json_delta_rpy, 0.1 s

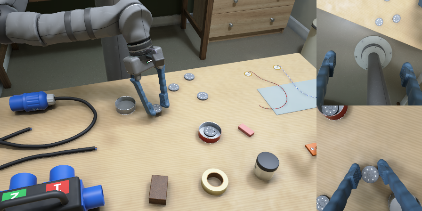R 576 -76 31, 37 10 -93, 24 -97 -1, 33. L 396 127 286, 0 0 -100, 0 -100 0, 124. Camera 1101 -326 589, -65 31 -69, 43 90 0

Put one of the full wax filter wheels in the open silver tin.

{"right": {"position": {"x": -12.3, "y": -13.9, "z": 4.9}, "rotation": {"roll": 2.3, "pitch": -1.3, "yaw": -0.6}, "grip": 0.24}}
